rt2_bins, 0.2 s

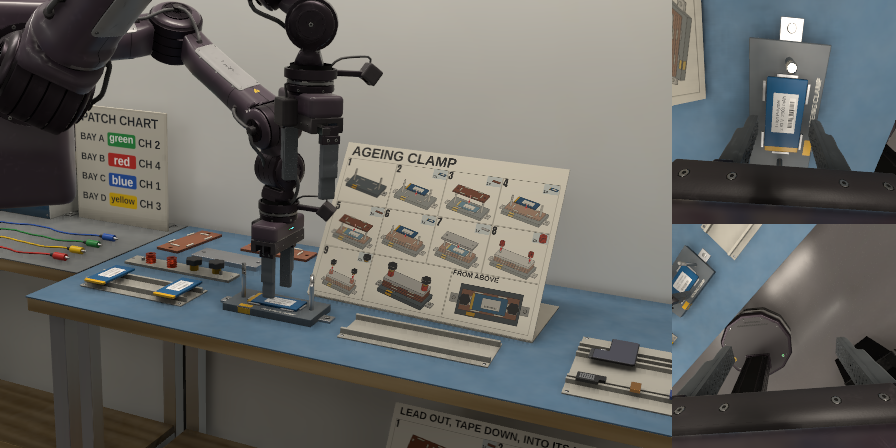R 413 -238 295, 0 0 -100, 0 -100 0, 110. L 484 23 47, 0 0 -100, -76 -65 0, 54. Base. Camera -67 -1270 549, 44 86 -27, 89 -45 4

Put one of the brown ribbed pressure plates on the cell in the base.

0 128 128 128 128 128 128 0 128 130 156 128 128 128 92 128 128 128
